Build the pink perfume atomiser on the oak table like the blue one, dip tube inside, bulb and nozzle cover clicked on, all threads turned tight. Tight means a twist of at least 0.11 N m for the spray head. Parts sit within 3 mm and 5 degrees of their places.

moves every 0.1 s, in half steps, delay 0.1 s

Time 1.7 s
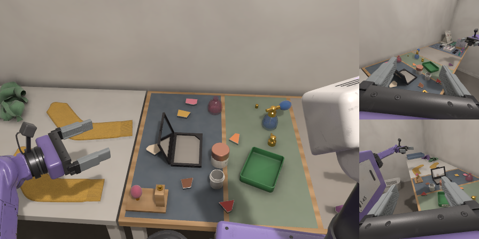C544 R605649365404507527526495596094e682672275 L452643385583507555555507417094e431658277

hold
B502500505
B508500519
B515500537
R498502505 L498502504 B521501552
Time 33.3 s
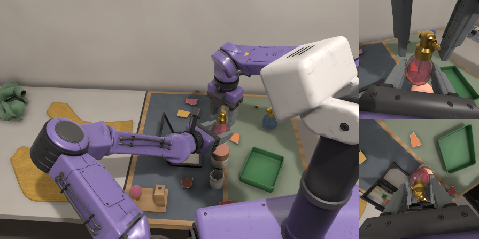C544 R531677435500600500583500445054e597603386 L532688437567533566570500429055e440622359

R501500498500346500500e514514512
R500500500500346500500
R500498500501348498500
R498498499502348501500
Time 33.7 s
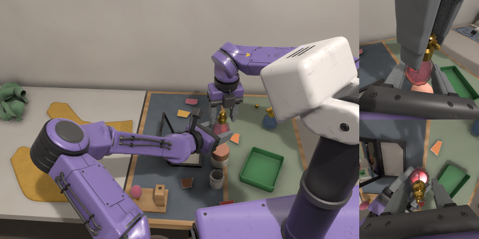C544 R531677435500600500596500529054e599605389 L532688437567533566570500429055e440622359

R501500498502346501500
R501500498500346500500
R501500498501346498500e506508508
R500500500501346498500
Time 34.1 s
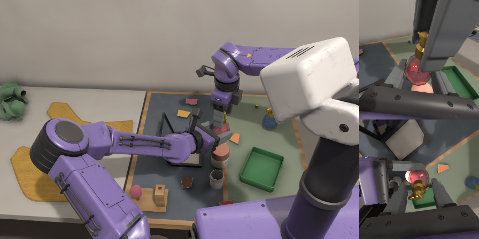C544 R531677435499600500538500592054e602608391 L532688437567533566570500429055e440622359

R500500500500346500500
R500500500500348500500
R502500501500348500500
R500500500500346500500e505508504
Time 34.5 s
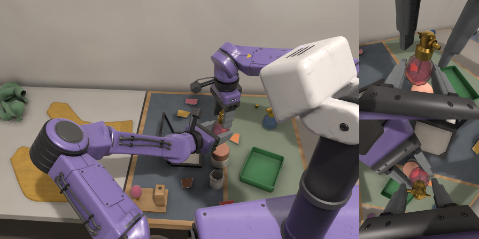C544 R531677435500600500453500588054e602610393 L532688437567533566570500429055e440622359

R501498498500360500500
R500498497500382500500
R500498500500418500500
R500500500500454500500
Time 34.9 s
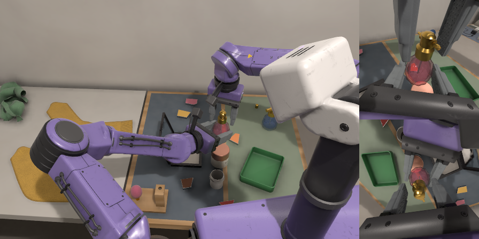C544 R531677435500600500404500528054e603611393 L532688437567533566570500428055e440622359

hold
R500500500500494500500
hold
hold
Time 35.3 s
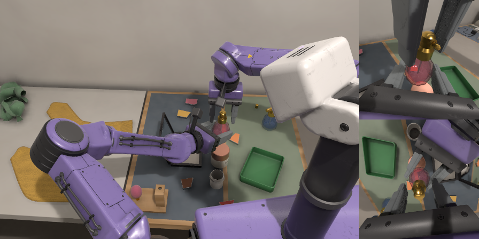C544 R531677435500600500400500507054e603611394 L532688437567533566570500428055e440622359

R501500498500500500460
R501500498500500500460
R500500500500500500464
hold
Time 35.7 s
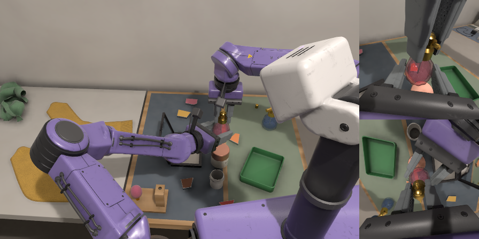C544 R531677435500600500400500507027e603611394 L532688437567533566570500428055e440622359

R500500500500506500500
R501500498500532500500
R501500498500564500500
R501500498500602500500
R500500500500628500500e494488492
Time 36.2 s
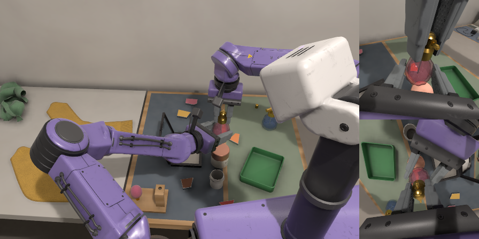C544 R531677435499600500402500522027e603611394 L532688437567533566570500428055e440622359

R498500499500644500500
R498500499500650500500
R498500499500652500500
R500500500500652500500
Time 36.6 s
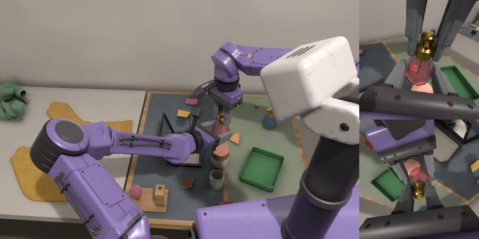C544 R531677435500600500445500584027e602610392 L532688437567533566570501428055e440622359

R500500500500654500500e491488489
R500500500500654500500
R500500500500654500500
R498500499500652500500
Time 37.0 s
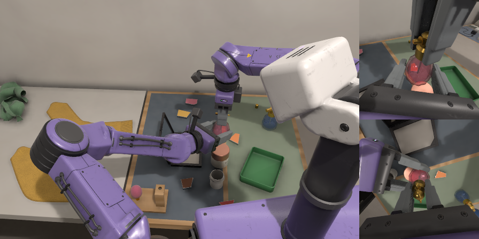C544 R531677435499600500518500598027e601608391 L532688437567533566570500429055e440622359

R500500500500652500500e488484487
R500500500500652500500
R500500500500654500500
R500500500500654500500
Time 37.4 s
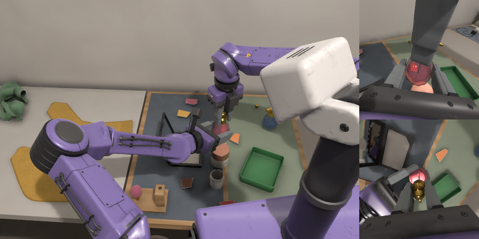C544 R531677435499600500592501539027e600606389 L532688437567533566570500429055e440622359

R500500500498654499500
R500500500498652499500e480484483
R502500501498652499500
R500500500498652499500
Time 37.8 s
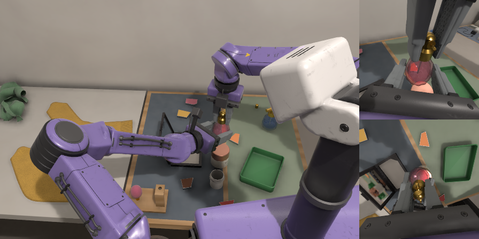C544 R531678435499600500589501454027e598603387 L532688437567533566570500429055e440622359

R500500500498654499500
R502500501498654499500e473484476
R502500501498654499500
R500500500498652499500
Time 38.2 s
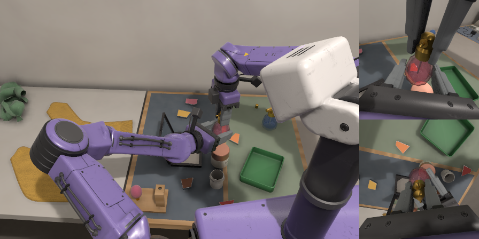C544 R531678435499600500522500402027e594601384 L532688437567533566570500429055e440622359

R501500498500652500500
R501500498500648500500
R501500498500630500500e468488472
R501500498498602499500e452488461
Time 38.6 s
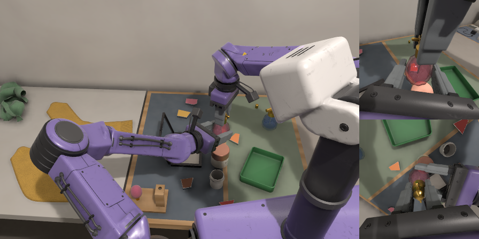C544 R531678435499600500440500420027e590598380 L532688437567533566570500428055e440622359

R500500500500564500500
Re469494475
hold
hold
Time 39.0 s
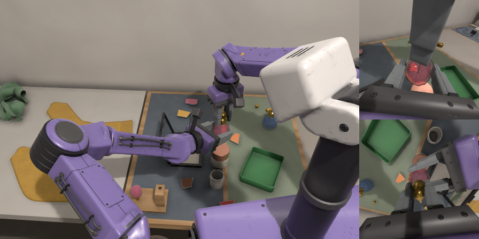C544 R531678435499600500411499454027e584597375 L532688437567533566570500428055e440622359

hold
hold
R500500500500500500527
hold
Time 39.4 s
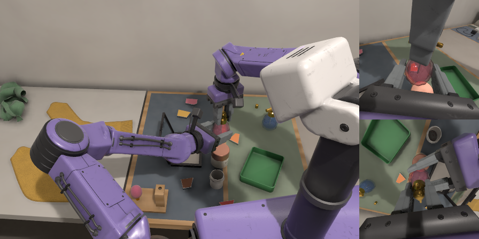C544 R531678435499600500410499456027e583597374 L532688437567533566570501428055e440622359

hold
hold
R501498498500484500500e512500511
R501498498501454498500
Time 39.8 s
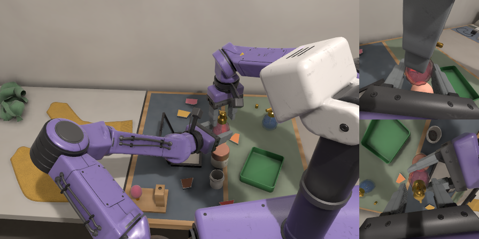C544 R531678435499600500410499456054e583597374 L532688437567533566570500429055e440622359

R501500498501416498500
R500500500500384500500
R500500500500364500500
R500498500502354501500
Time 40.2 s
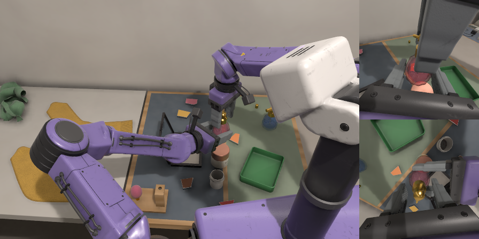C544 R531678435500600500441500419054e587597377 L532688437567533566570500429055e440622359

R500498500502350501500
R498498499500348500500
R498500499501348498500
R500500500503348500500
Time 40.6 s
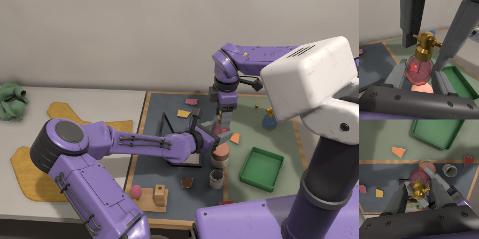C544 R531678435499600500523500403054e593600383 L532688437567533566570500429055e440622359

R500500500502350501500e520514517
R500500500500348500500
R500500500500348500500
R500500500501348498500
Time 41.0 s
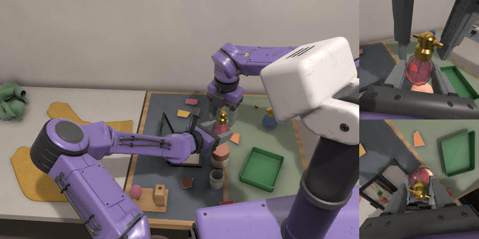C544 R531678435499600500583501445054e596603386 L532688437567533566570500428055e440622359

R500500500503350500500
R501498498502350501500
R500500497500348500500e514512512
R501500498500348500500
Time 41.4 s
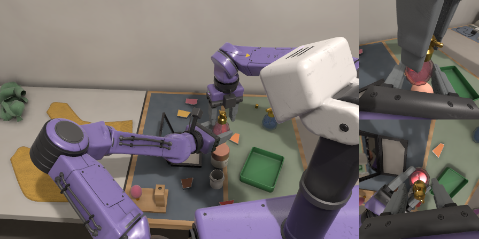C544 R531678435499600500593500538054e599605389 L532688437567533566570500428055e440622359

R500500500500348500500
R500500500500348500500
R501498498502348501500e509508508
R501500498502348501500
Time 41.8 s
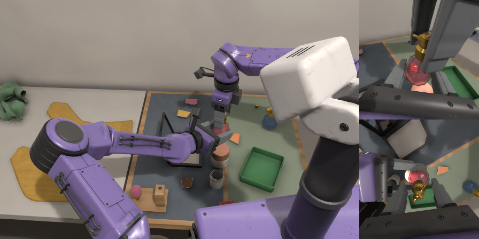C544 R531678435500600500530500595054e601608391 L532688437567533566570500429055e440622359

R501500498502348501500
R500500500501350498500
R500498500501350498500
R500500500501350498500
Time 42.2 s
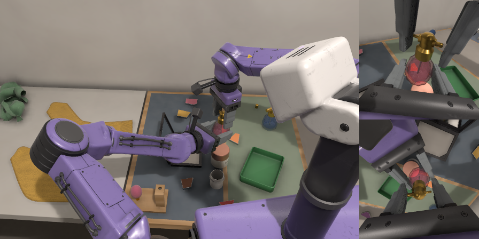C544 R531678435499600500456499590054e602609392 L532688437567533566570500429055e440622359

R500500500500348500500
R500500500500348500500e503506503
R500500500500360500500
R500500500500384500500
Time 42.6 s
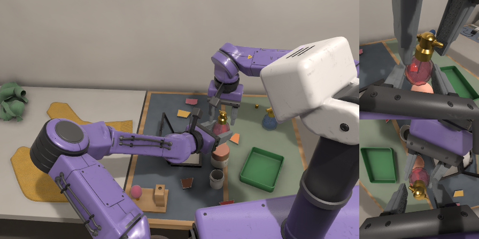C544 R531678435499600500401499515054e603611394 L532688437567533566570500429055e440622359

R500498500500418500500
R500498500500454500500
hold
R501500498
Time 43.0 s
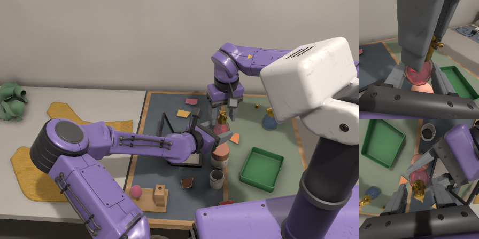C544 R531678435499600500405499470054e603612394 L532688437567533566570500428055e440622359

hold
hold
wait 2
R500500500500500500460
R500500500500500500460
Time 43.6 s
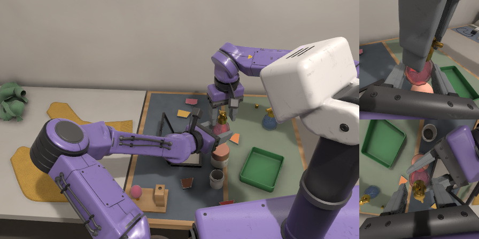C544 R531678435499600500405499469051e604612394 L532688437567533566570500429055e440622359

R500500500500500500464
hold
R500500500500518500500
R500500500500546500500
R500500500500582500500
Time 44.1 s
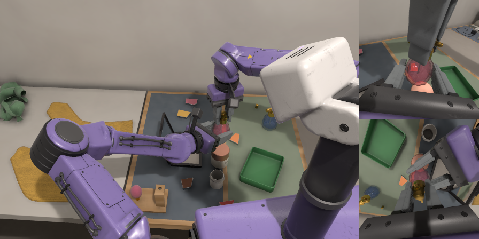C544 R531678435499600500404499471027e604612394 L532688437567533566570500428055e440622359

R501500498500614500500
R501500498500634500500e495488493
R500500497500644500500
R498500499500648500500
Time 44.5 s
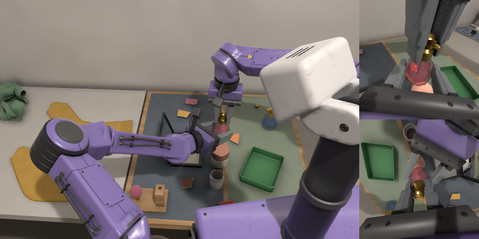C544 R531678435499600500404500526027e603611393 L532688437567533566570501428055e440622359

R498500499500650500500
R498500499500650500500
R500500500500650500500
R500500500500650500500e494486489
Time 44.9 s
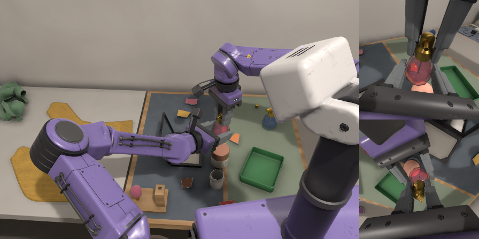C544 R531678435500600500447500585027e602610392 L532688437567533566570501428055e440622359

R500500500502650501500
R500500500500650500500
R498500499500650500500
R500500500500650500500
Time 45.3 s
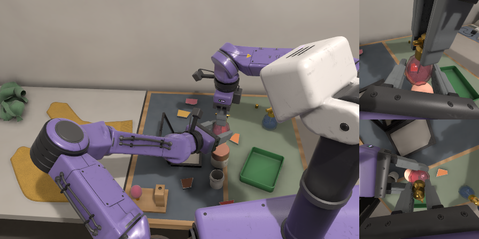C544 R531678435500600499529501596027e601608391 L532688437567533566570501428055e440622359

R500500500501650498500e486484485
R500500500500650500500
R500500500500650500500
R500500500500650500500e482482481
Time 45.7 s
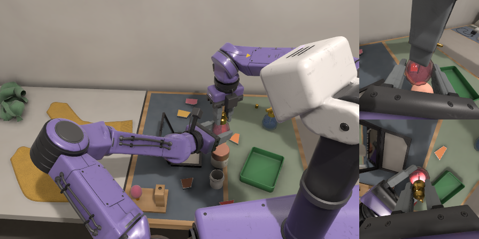C544 R531678435499600500595501530027e599605389 L532688437567533566570500429055e440622359

R500500500500650500500
R500500500498650499500
R500500500498650499500
R500500500498636499500
